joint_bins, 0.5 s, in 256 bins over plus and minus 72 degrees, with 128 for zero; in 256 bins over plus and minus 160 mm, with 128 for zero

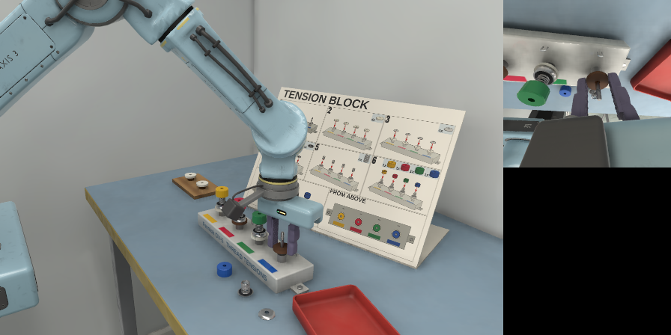R joints 35 46 7 91 -20 51 -57, 543 -293 64, -1 0 -100, 31 -95 -1, 28. Torso joints 518. Camera 161 -805 427, 51 79 -34, 84 -54 0

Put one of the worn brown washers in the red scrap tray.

129 121 128 124 126 140 123 2 128
